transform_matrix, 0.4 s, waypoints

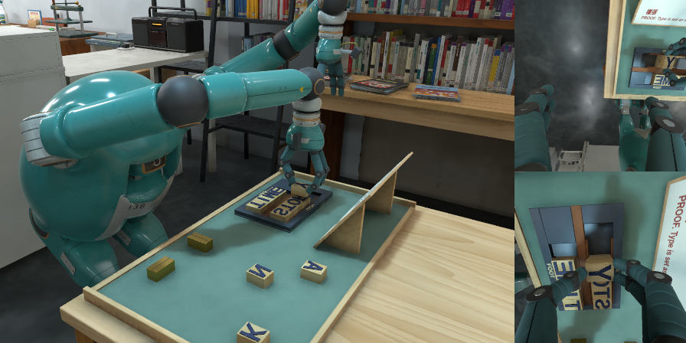R 516 132 810, 0 -1 -100, 100 0 0, 35, tips 0 -27 145, 12 25 146, -12 25 146. L 464 341 974, 0 0 -100, 0 -100 0, 126, tips 0 75 145, 12 -74 147, -12 -74 147. Base. Camera 953 -725 1242, -51 77 -39, 83 56 1
right matrix: -0.003 1.000 -0.001 0.516 1.000 0.003 -0.008 0.132 -0.008 -0.001 -1.000 0.810; gripper: 0.035; thumb: 0.000 -0.027 0.145; index: 0.012 0.025 0.146; middle: -0.012 0.025 0.146
left matrix: 1.000 0.001 0.000 0.464 0.001 -1.000 0.000 0.341 0.000 0.000 -1.000 0.974; gripper: 0.126; thumb: 0.000 0.075 0.145; index: 0.012 -0.074 0.147; middle: -0.012 -0.074 0.147
base: 0.000 0.000 0.000

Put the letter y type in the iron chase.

right matrix: -0.004 1.000 0.005 0.516 1.000 0.004 -0.002 0.159 -0.002 0.005 -1.000 0.808; gripper: 0.020; thumb: 0.000 -0.011 0.140; index: 0.012 0.013 0.143; middle: -0.012 0.013 0.143
left matrix: 1.000 0.001 0.000 0.464 0.001 -1.000 -0.001 0.340 0.000 0.001 -1.000 0.974
